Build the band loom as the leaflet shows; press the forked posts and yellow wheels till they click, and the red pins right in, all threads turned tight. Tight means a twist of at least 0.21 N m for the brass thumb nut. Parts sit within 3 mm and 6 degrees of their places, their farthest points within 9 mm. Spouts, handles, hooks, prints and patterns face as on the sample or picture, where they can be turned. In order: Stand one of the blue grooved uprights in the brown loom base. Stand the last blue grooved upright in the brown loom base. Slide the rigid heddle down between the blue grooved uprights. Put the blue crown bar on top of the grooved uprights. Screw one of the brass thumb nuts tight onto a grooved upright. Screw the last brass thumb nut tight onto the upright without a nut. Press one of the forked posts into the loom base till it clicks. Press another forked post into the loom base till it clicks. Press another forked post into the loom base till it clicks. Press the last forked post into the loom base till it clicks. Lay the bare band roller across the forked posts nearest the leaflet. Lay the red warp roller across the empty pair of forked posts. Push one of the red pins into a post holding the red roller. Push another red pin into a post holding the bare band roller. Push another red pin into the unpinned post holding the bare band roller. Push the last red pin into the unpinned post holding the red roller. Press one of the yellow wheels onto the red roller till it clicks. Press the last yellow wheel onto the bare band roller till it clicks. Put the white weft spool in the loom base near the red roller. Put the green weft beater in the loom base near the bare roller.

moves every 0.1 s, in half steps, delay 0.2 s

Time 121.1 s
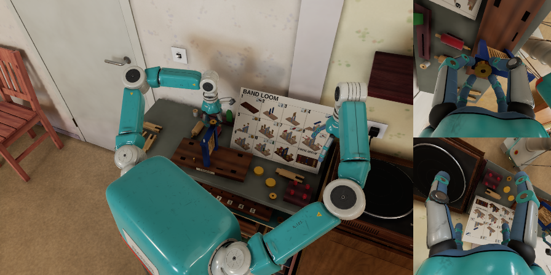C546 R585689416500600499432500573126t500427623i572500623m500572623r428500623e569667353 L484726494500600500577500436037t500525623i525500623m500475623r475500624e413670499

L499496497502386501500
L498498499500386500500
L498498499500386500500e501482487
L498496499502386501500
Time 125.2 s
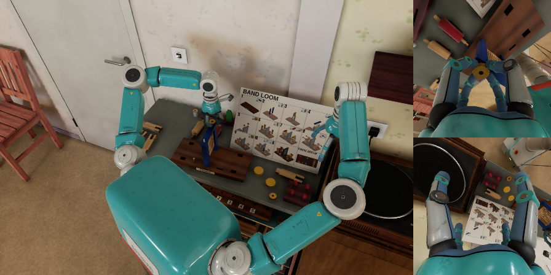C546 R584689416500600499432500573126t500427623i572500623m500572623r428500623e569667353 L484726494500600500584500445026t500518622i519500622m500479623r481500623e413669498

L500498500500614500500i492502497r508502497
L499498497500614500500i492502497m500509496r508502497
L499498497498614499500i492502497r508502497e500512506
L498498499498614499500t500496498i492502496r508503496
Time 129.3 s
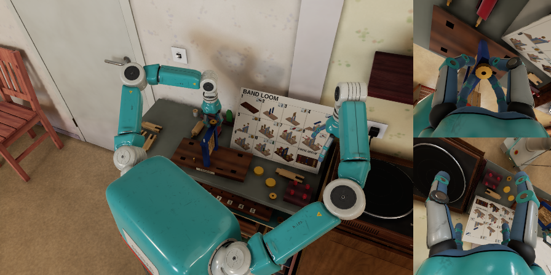C546 R585689416500600499432500573126t500427623i572500623m500572623r428500623e569667353 L484726495500600499552501586037t500525623i525500623m500474623r475500623e413663495

L498498499500386500500
L498498499500386500500
L498498499500384500500
L498496499502386501500e506476481
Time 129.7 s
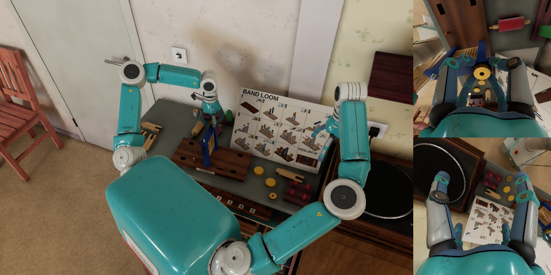C546 R585689416500600499432500573126t500427623i572500623m500572623r428500623e569667353 L484726495500600499469501595037t500525623i525500623m500474623r475500623e413659492

L499496497502386501500
L499496497500394500500m500501500
L498498499500432500500
hold
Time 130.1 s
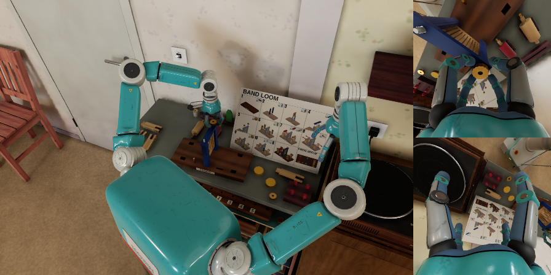C546 R585689416500600499432500573126t500427623i572500623m500572623r428500623e569667353 L484726495500600500408500540038t500525623i525500623m500474623r475500623e415654488

hold
hold
Lt500496500i496500500m500504500r504500500
L498496499500502500500t500495500i491500500m500505500
L498496499500508500500i496500500m500506500r504500500
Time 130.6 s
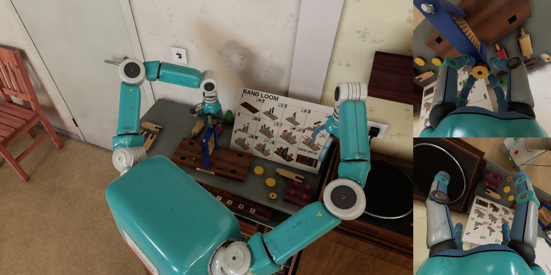C546 R585689416500600499432500573126t500427623i572500623m500572623r428500623e569667353 L484726495500600500402500521037t500525623i525500623m500475623r475500623e415653487

L498498499500518500500t500495500i498500500m500500499r505500500
L498498499500556500500t500495500i501500499m500499499
L499498497500594500500i501500500r505500500
L499498497498610499500t500499499i495500499m500506499r503500499e494518515
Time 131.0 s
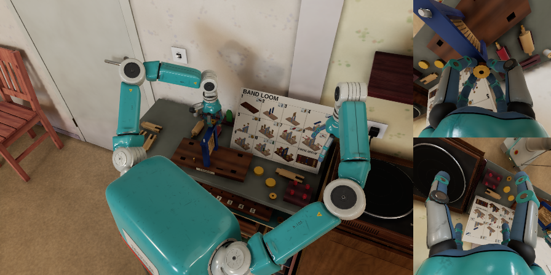C546 R585689416500600499432500573126t500427623i572500623m500572623r428500623e569667353 L484726495500600500405500532028t500519623i521500623m500478623r480500623e415653488

L499498497498614499500t500497498i490500497m500513496r508500496
L499496497500614500500t500493496i485500494m500518493r511499494
L498496499501614498500t500494497i488500495m500514494r510499495
L498496499501614498500t500496498i491500496m500511496r508499496e496516511
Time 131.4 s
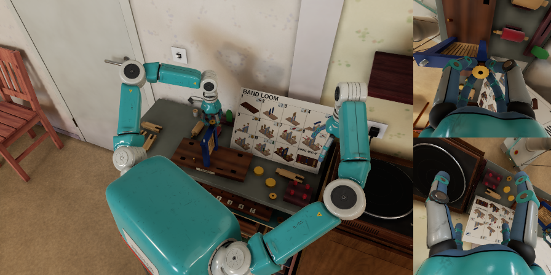C546 R585689416500600499432500573126t500427623i572500623m500572623r428500623e569667353 L484726495500600499459501591026t500517623i520500623m500478623r482500623e414658491

L499496497500614500500r508499496
L499496497500614500500r508499496
L498496499500614500500i491499496r508499496
L498496499500614500500e499514508
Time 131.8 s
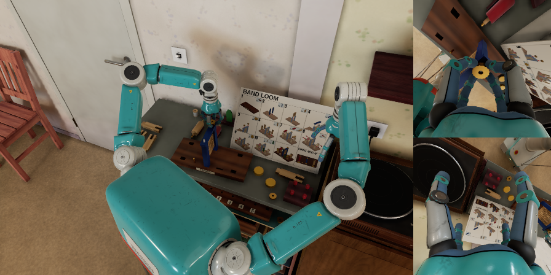C546 R585689416500600499432500573126t500427623i572500623m500572623r428500623e569667353 L484726495500600500532500595025t500517622i520500623m500479623r482500623e413662494

L499496497498614499500i491499496r508499496
L499496497498614499500i491499496r508499496
L498498499501614498500i491499496r508499496e498516510
L498498499501616498500i491499496r508499496
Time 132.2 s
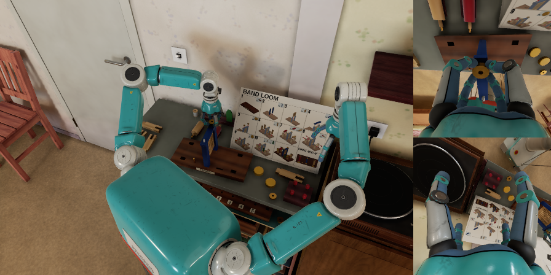C546 R585689416500600499432500573126t500427623i572500623m500572623r428500623e569667353 L484726495500600499596501528025t500517622i520500623m500479623r482500622e413666496

L499496497500616500500i491499496r508498497e500512506
L500496500500614500500i491499496r508498497
L501496498498614499500i491499496r508498497
L499496497498614499500i491499496r508498496e500512506
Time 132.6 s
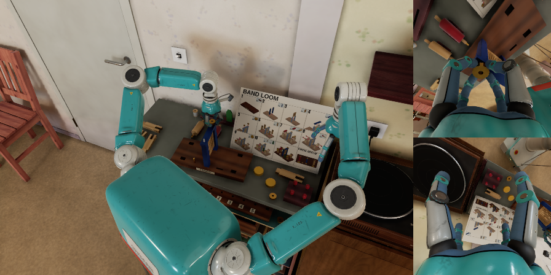C546 R585689416500600499432500573126t500427623i572500623m500572623r428500623e569667353 L484726495500600500584500445025t500517622i520500623m500479623r481500622e412669498

L498498499500614500500i491498496m499511495r508498496
L498498499500614500500i491498496m499511495r508498496
L499496497500614500500i491498497m499511496r508498497
L499496497500614500500i491498497m499511496r508498497e500510504
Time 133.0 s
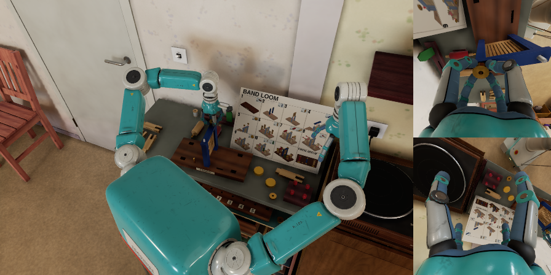C546 R584689416500600499432500573126t500427623i572500623m500572623r428500623e569667353 L484726495500600500514500401025t500517622i520500623m500479623r482500622e413672500

L499498497500616500500i491498497m499511496r508498497
L499496497498616499500i491498496m499511495r508498496
L498498499498614499500i491498496m499511495r508498496e502512505
L498498499500614500500i491498496m499511495r508498496
